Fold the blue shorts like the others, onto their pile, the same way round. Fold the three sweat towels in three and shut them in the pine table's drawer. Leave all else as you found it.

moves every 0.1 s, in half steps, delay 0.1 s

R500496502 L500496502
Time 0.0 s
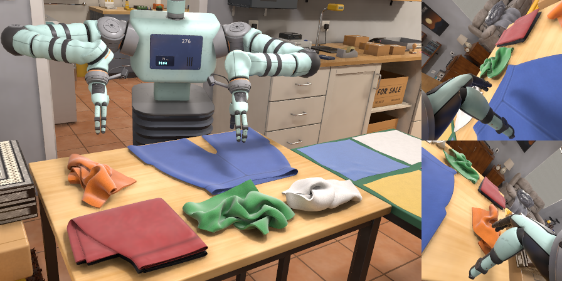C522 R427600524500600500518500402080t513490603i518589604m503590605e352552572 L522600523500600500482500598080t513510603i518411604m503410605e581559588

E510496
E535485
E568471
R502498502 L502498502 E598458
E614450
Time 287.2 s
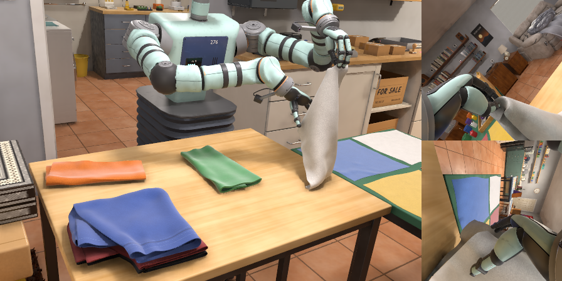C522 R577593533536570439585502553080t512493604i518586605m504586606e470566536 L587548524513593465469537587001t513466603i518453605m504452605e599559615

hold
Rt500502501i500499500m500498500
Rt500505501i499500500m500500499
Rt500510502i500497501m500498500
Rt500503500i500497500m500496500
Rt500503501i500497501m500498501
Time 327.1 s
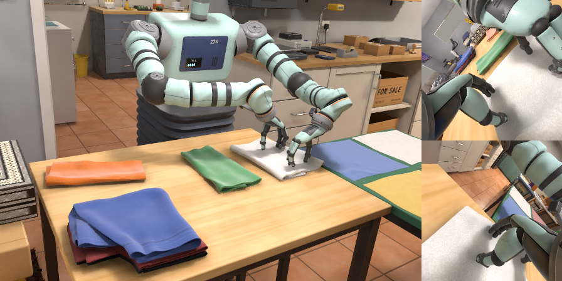C522 R554621552495600498588505548047t512510604i518569605m503569605e464574536 L571621526495600497583505555047t513490604i518431606m504431605e583583610

R497512501 L498510503
L498504503
L499504502
hold
L499502502
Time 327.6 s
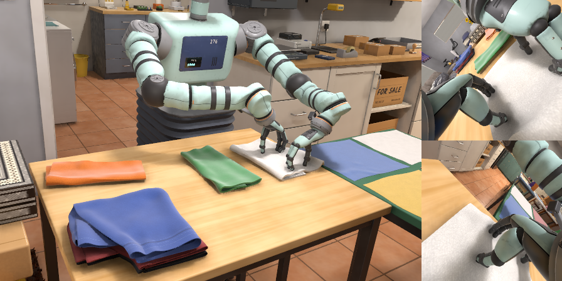C522 R554623552496600498588505548047t512509604i518569605m503569605e464576537 L571624526496600497583506555047t512491604i518431606m503431605e582584610

Rt500501500 Lt500499500
Rt501505500i500497500m500499500 Lt500495500i500503500m500501500
Rt501510500i500494500m500497500 Lt501490500i500506500m500503500
Rt501511499i500493500m500496500 Lt501488499i500507499m500504500
Rt501512498i500491499m500495499 Lt501488499i500509499m500505500
Ri500492499m500495499 Lt500491499i500508499m500506500
Rt500504500m500496500 Lt500496500i500505500
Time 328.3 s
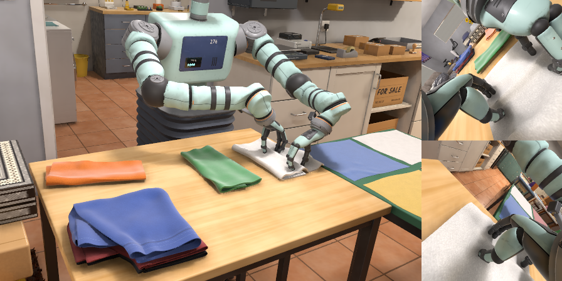C522 R554624552496600498588504548033t513519604i518565605m503566605e464576537 L571624526495600497583506555032t513480604i518436605m504434605e582584610

Rt499500500i500497500 Lt500499500m500504500
Rt499499501
Rt499498501i500500501 Lt500502500i500501500
Rt499495501m500499501 Lt500504500i500499500
Rt499495501 Lt499505501
Rt500497500i500499500m500498500 Lt499503501i500501500m500502500
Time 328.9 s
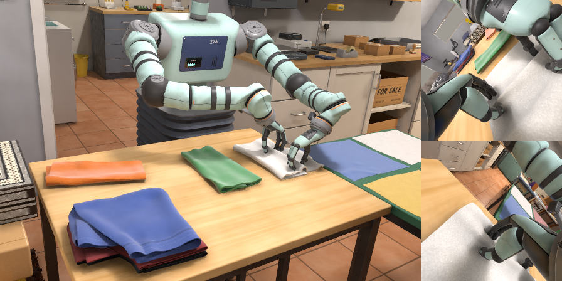C522 R554624552496600498588505548027t513521604i518560605m503562605e464576537 L570624526495600497583506555026t513478604i518440605m504438605e582584610

Rt500502500m500499500 Lt500499500m500501500
Rt500507499i500497500m500498499 Lt501492499i500505500m500502500
Rt501511498i500494499m500497499 Lt501487497i500508498m500504499
Rt501513497i500492499m500496499 Lt501487497i500509498
Rt501513496i500491498m500495499 Lt501489497i499509498m500505499
Rt501510497i500493498m500496499
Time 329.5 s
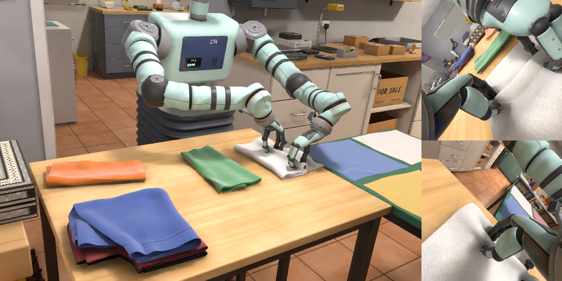C522 R554624552496600498588505548017t513528603i518556604m503558604e464576537 L571624526495600497583506555014t514470602i518445604m504442604e582584610

R499502502t501508498i500494499m500496500 Lt500493498i499507498m500503500
Ri500494499 Li500507498m500503500
Rt501508498i499493499m500497500 Lt500493498i500508498m500503500
Rt501509497i499492498m500496499 Lt500493498i500509498m500503500
Rt501510497m500495499 Lt500492498m500503500
Lt500492497i500509497
Ri500492498 Lt500491497i500510497m500504499
Rt501511496i500491497
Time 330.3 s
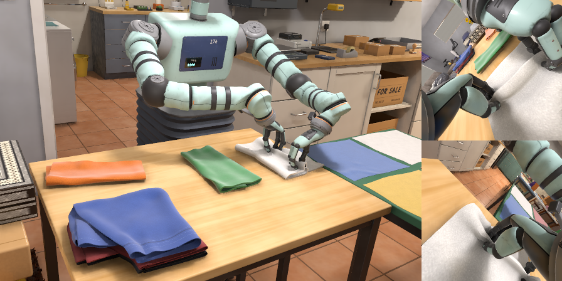C522 R554624552496600498588505548007t514533602i517552604m503553605e464576537 L570624526495600497583506555006t514466602i518448605m504447604e582584610

Rm501495498
Lt500490496i499510497m500504499
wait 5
R497492501 L501494503
R496482500 L499482502
R494472499 L497470501
R494462499 L493462500i500510496m500504499
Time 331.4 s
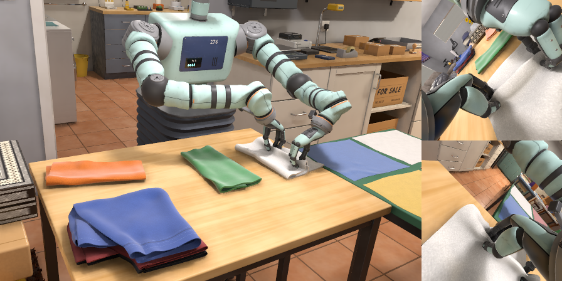C522 R554622551495600497588505548006t514533602i517552604m504553604e464575536 L571622526496600497583505555005t514466602i517449605m503448604e583583610

R491458499 L491458499t501489496
R489460498 L489458498
R489462496501500498500 L488460497
R487462495 L486462496501500498500i500510497
R483462493 L483462493
